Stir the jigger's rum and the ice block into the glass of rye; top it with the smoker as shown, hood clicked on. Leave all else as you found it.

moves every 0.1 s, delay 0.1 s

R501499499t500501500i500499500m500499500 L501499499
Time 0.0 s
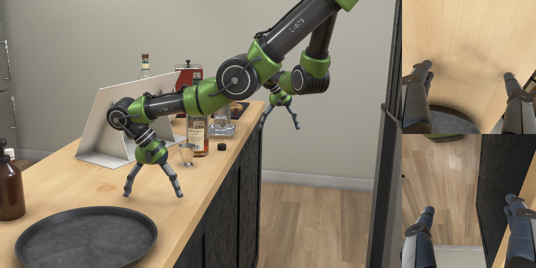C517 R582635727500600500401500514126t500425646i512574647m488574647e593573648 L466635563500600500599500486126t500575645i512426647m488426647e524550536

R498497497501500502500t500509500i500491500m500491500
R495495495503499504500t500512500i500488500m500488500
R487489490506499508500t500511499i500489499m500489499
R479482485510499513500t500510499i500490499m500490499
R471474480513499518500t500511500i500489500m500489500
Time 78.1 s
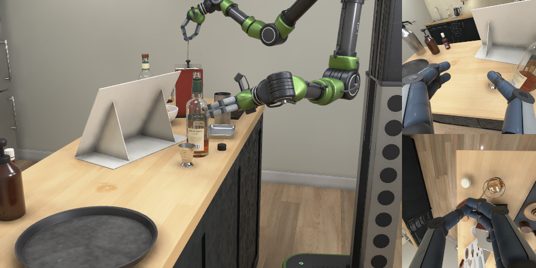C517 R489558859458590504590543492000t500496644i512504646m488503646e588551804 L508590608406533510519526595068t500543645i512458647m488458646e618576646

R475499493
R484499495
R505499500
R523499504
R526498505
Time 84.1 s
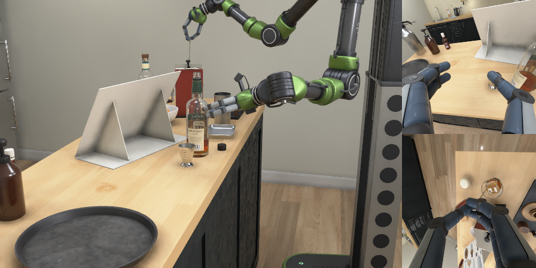C517 R488558859458590504590543492000t500496644i512503646m488503646e588550804 L509589608406533510519526595068t500543645i512458647m488458646e618576646

R482500494
R506499501
R526499505
R522498505
R505498500
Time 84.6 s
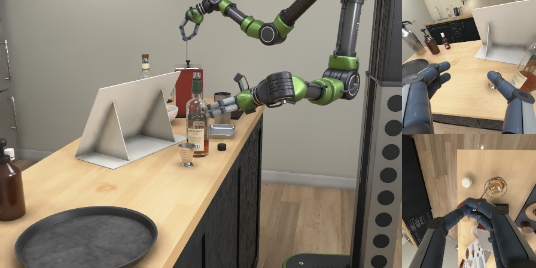C517 R488558859458591504590542492000t500496644i512503646m488503646e588551804 L508590608406533510519526595068t500543645i512458647m488458646e618576646

R493498497
hold
hold
hold
hold
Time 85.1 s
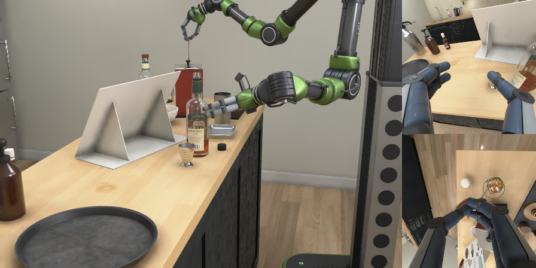C517 R486558858458591504590542492000t500496644i512503646m488503646e587550804 L508590608406533510519526595068t500543645i512458647m488458646e618576646

hold
R502499500
hold
R495500498
R485499495
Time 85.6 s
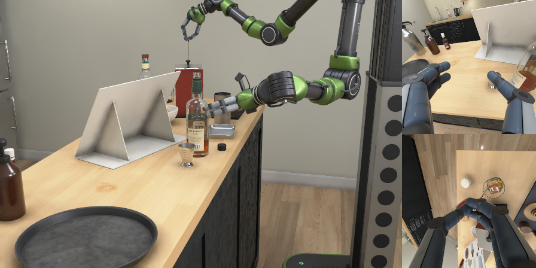C517 R486558859458591504590542492000t500496644i512503646m488503646e587550804 L508590608406533510519526595068t500543645i512458647m488458646e618576646

R491499497
R511498502
R524499505
hold
R504498500
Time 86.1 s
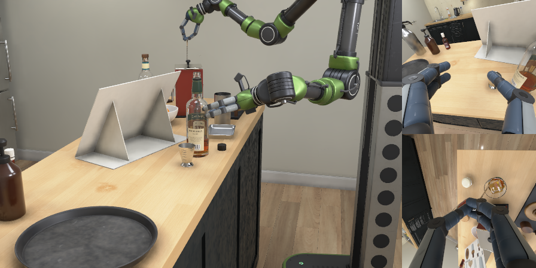C517 R488558859458591504590542492000t500496644i512503646m488503646e588551804 L508590608406533510519526595068t500543645i512458647m488458646e618576646

R480499494
R477499493
R494499497
R515499503
R527499506
